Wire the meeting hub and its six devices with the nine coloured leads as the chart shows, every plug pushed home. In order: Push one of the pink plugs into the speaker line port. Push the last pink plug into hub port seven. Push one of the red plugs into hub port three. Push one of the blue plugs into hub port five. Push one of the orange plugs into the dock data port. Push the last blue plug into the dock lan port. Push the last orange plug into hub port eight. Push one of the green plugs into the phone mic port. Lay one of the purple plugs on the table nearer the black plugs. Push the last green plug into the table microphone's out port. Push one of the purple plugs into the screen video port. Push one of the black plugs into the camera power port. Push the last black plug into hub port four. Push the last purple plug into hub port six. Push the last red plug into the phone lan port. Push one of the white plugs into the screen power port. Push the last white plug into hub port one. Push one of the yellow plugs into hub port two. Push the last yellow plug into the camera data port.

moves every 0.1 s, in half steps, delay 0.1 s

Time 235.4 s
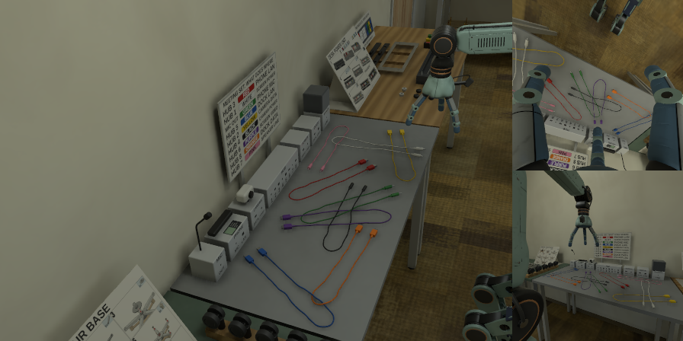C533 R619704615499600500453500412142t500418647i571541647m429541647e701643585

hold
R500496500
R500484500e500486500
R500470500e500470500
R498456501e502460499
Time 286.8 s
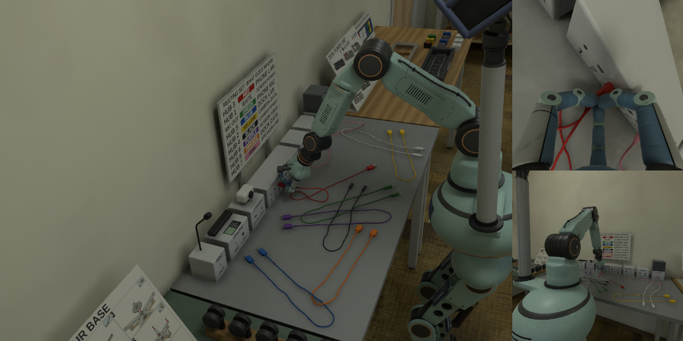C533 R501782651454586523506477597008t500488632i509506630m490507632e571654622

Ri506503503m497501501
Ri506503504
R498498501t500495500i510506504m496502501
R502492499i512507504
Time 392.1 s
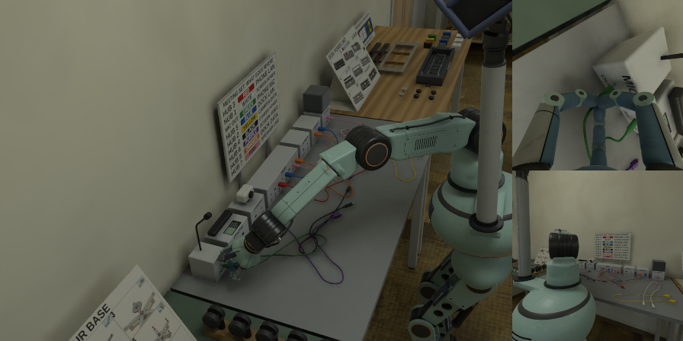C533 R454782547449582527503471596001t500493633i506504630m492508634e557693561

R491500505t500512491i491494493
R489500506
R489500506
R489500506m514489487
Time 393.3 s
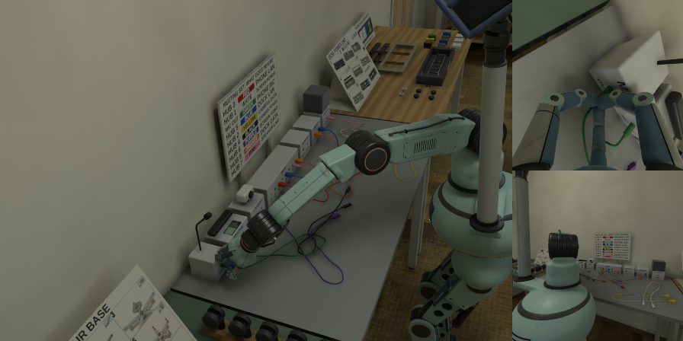C533 R451782548450582527503471596001t500493634i505505630m492508634e557697562

hold
hold
hold
R501500502501500502500
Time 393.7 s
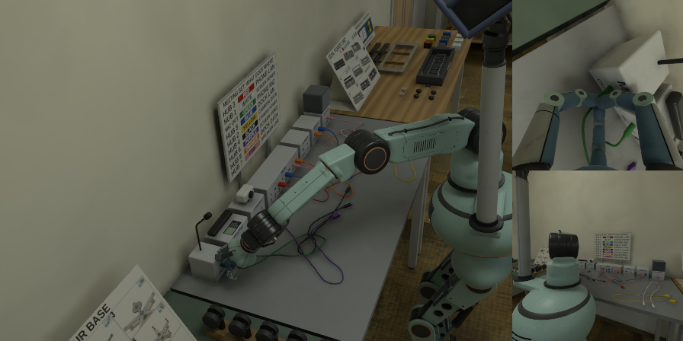C533 R451782548449582527503471596001t500493634i506504630m492508634e557696562

R503500501
Rt500511492i493495494m512490489
Rt500509494i495496496m510491491
hold
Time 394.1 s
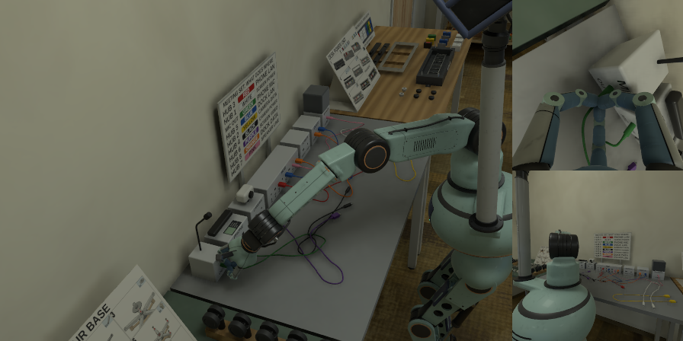C533 R451782548449582527503471596001t500493634i506505630m492508634e557695562

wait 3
Rt500505495i498498498m506493493
Rt500497498i504501501m499497497
Rt500491499i507503502m495500498
Rt500491500i508504503m494500499
Rt500493500m494501500
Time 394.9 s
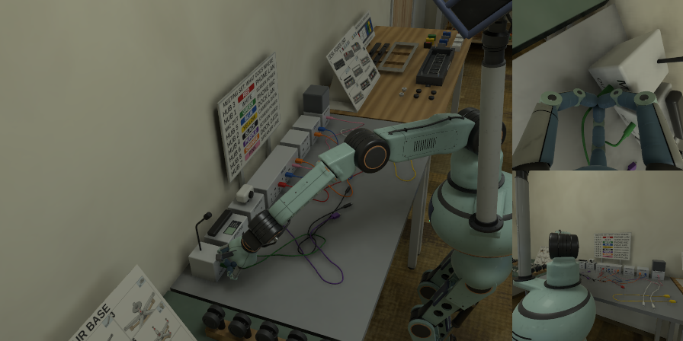C533 R452782548449582527503471596008t500488632i510506631m490507632e557695562

Rt500498500m497501501
hold
R500498500t500496500i505502500m496503500
R504494499499498498500i505503500
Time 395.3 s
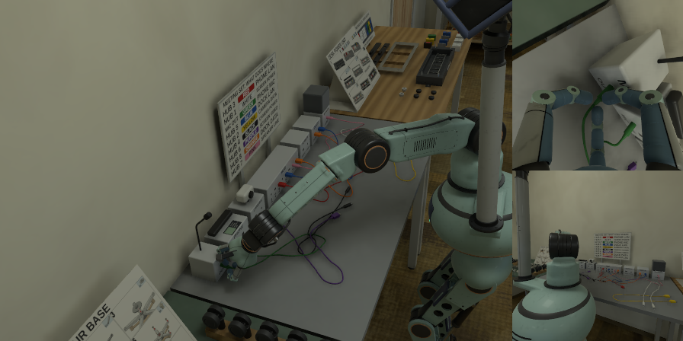C533 R452782548449582527503471596018t500483633i514508632m485508633e557695562

R509486496i506503500m497502500
R518478496501498497500i505503501
R527474498502498495500i502501500
R538474509502502493500i499500500
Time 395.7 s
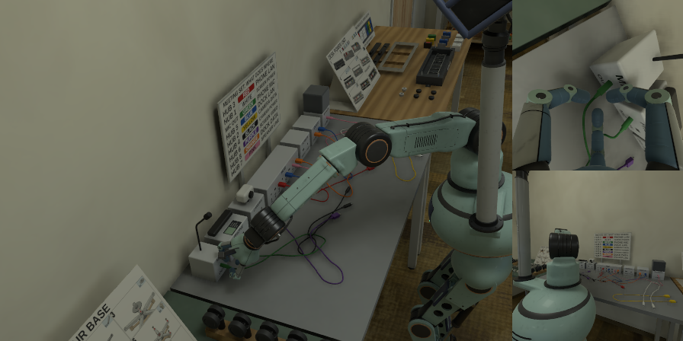C533 R455778548450582526501470595027t500479632i520511633m482510632e558688562

R547476523501506491500i498499500
R555482545501510491500
R561488565501516491500
R564494581500522494500
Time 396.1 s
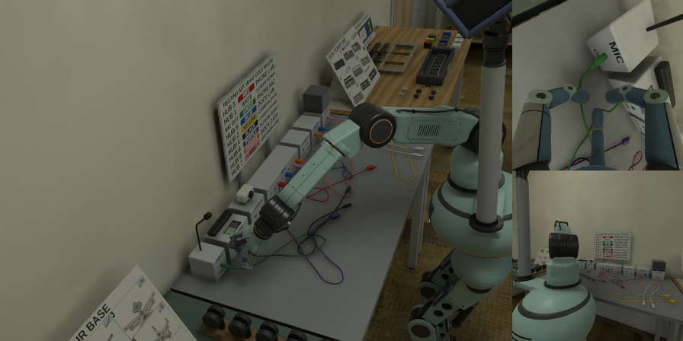C533 R467774557456585530506469595026t500479633i518510633m482510632e561673566

R563498589500526496500
R563504594500528496500
R561508599499530498500
R558512602498532501500
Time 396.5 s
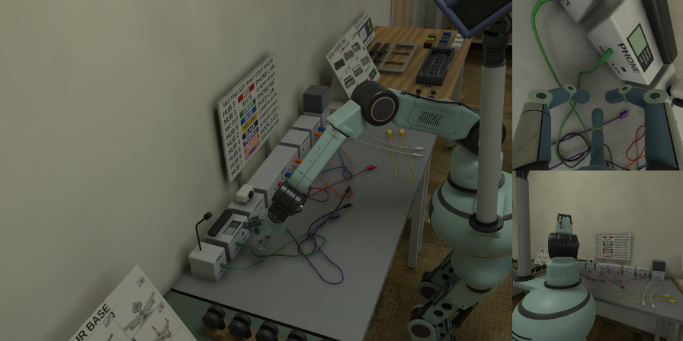C533 R481775577465586537524470592025t500479633i518510632m482510632e564663575

R554516599498534501500
R550520592498532501500
R541522581499530503500
R530526568499526503500
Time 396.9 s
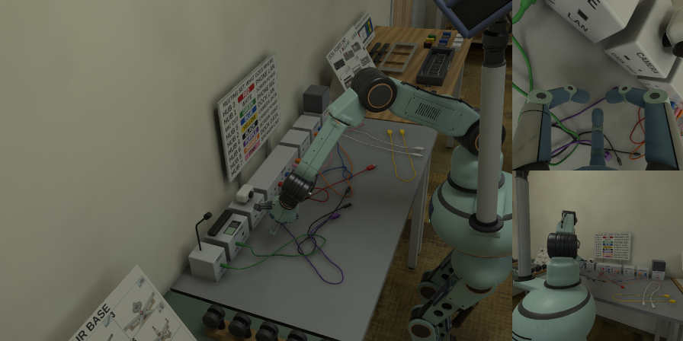C533 R492779597472586543546472585025t500479633i518510633m482510632e564659583

R520530554499522503500
R512530538499516503500
R505528524499510503500
R499518513
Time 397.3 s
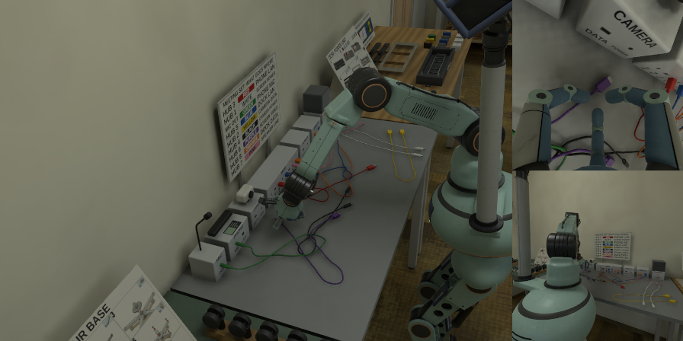C533 R495785606476586545556475579025t500479633i518510633m482510632e562662587

hold
R499502503
hold
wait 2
R499504503
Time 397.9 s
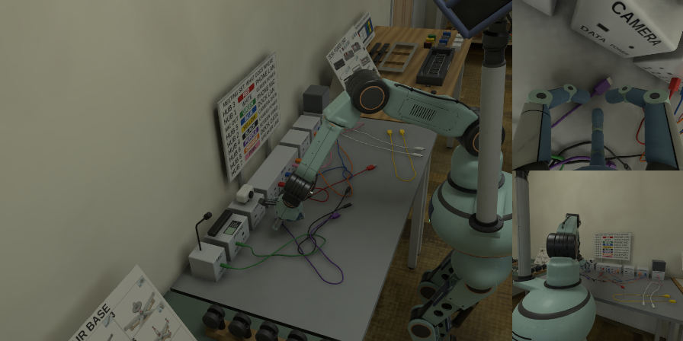C533 R495786607476586545557475578025t500479633i518510633m482510632e561663588

R498510505
R495514508502500499500
R493516511
R495518510
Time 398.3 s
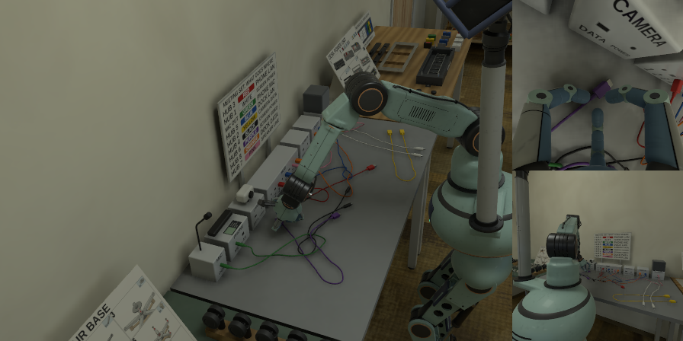C533 R494789609476586546557474578025t500479633i518510633m482510632e560666588

R495518508
R497516503
R500514500t500505500i496498500m504498500
R500510500
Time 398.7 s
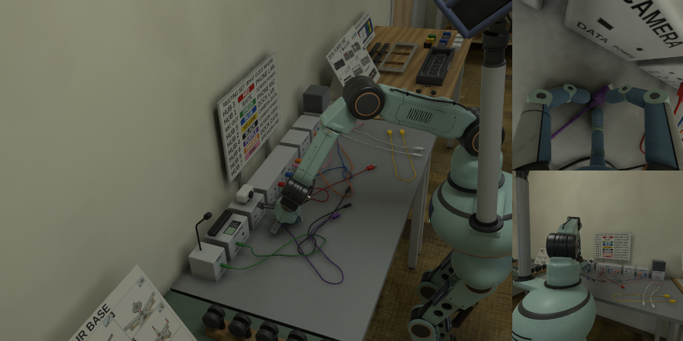C533 R493792610476586546557474578024t500481632i517510633m483510633e559669589

R503510501i496497500m504498500
Rt500504500i496497500m504497500
Ri496497500m504497500
R501510502t500504501i499500500m499500500
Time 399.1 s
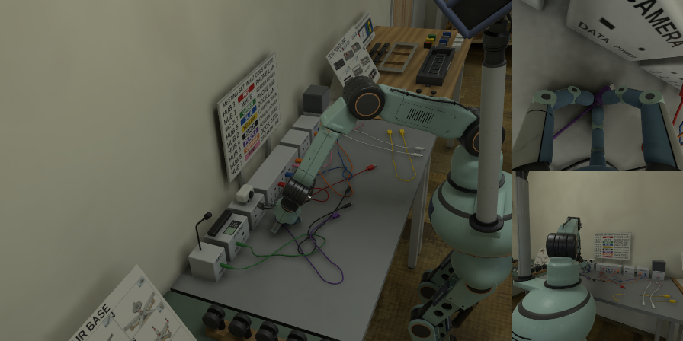C533 R493792610476586546557474578014t500486632i515507633m487507633e559669589

Rt500504501i499501500m499501500
Rt500501499i496499498m504498498
Rt500501498i494496497m505496497
hold
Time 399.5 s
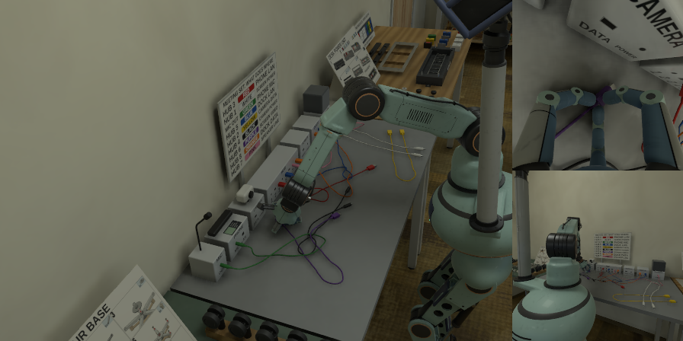C533 R493792609476586546557474578013t500488632i514508632m487508632e558669589

R501506502i495497498
R501500502i497499499
R501492502
R498486501t500502498i498500500
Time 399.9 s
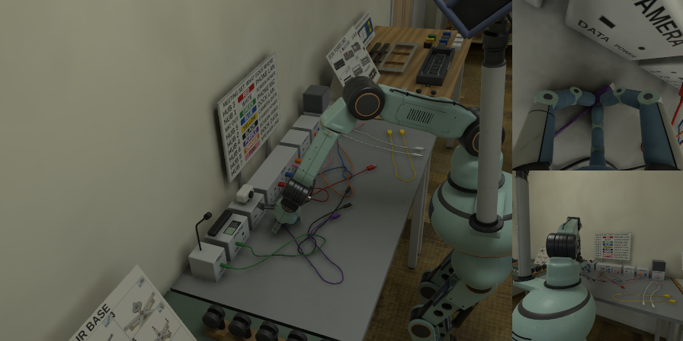C533 R493792610476586546557474578008t500488631i511506630m490505630e559668589

R500480500t500502499i497499499m503498499
R500478500t500503499i496498499m503498499
R500476500m504498498
R500480500t500504498m504497498
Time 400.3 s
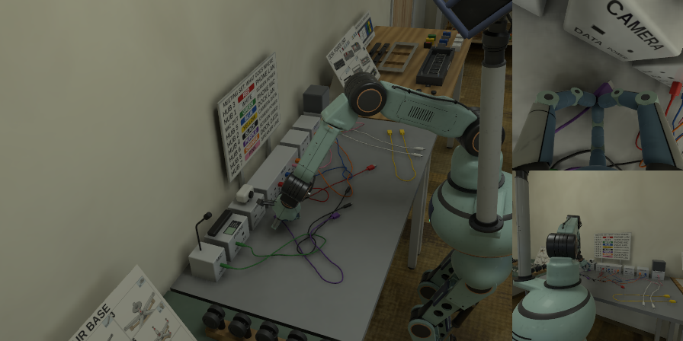C533 R493787610476586546557474578004t500489632i507504629m492506631e560665589

R500486500i498499499
R500490500t500504498m504496498
R500494500m504495497
Rt500504498i498499499m505495496
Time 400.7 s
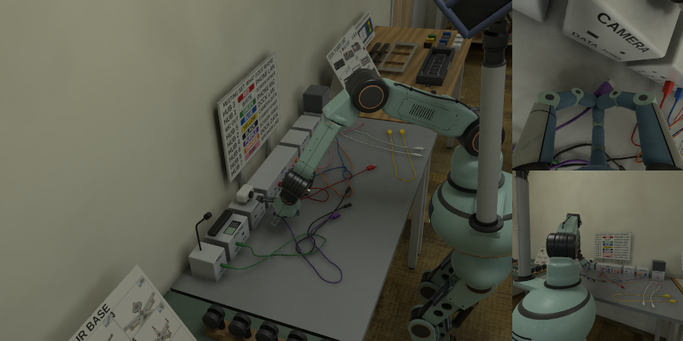C533 R493785610476586546557474578002t500490632i506504629m492506632e561663589

Rt500505497i496498498m507495495
Rt500506496i495497497m508494494
hold
R500498500t500507496m509494493
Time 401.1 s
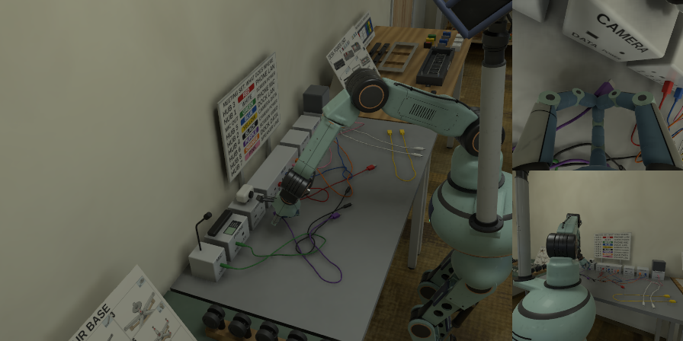C533 R493785610476586546557474578001t500490632i505503629m492506632e561663589

R500490500
R500480500501498502500
R503466503499496503500
R505452509497494503500
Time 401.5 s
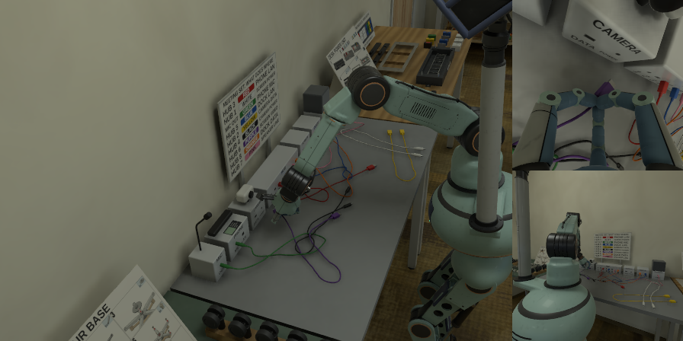C533 R493780610475585545556475579001t500491632i505503629m492506632e563660590

R514442525494490502500
R525440544493486498500
R537444570492484496500t500507495i494497496m510493492
R548452587492482495500
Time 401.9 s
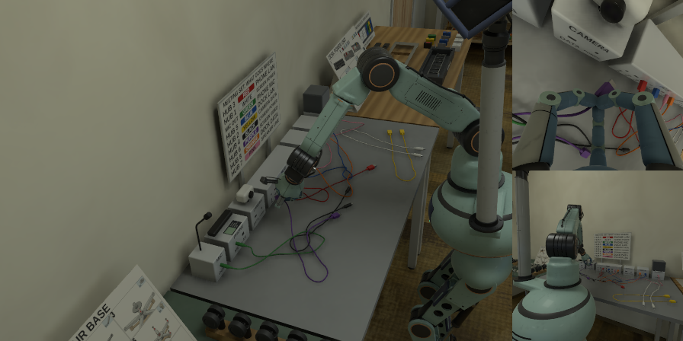C533 R498768619471587539548478585001t500491632i505503629m492506632e572647597

R553466596492484496500t500508494i493496495m511492491
R554476597495486498500t500509494i492495494m512492490
R552486600495488498500t500507496i495497497m509493493
R552492598495492498500
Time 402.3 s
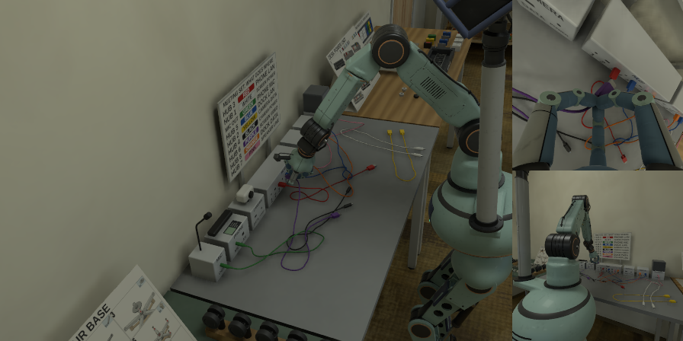C533 R508763637468589532538481591001t500491632i505503629m492506632e580639607

R553498602497492499500
R554502604500492500500i494497496
R551508601501492502500
R551512601503490503500
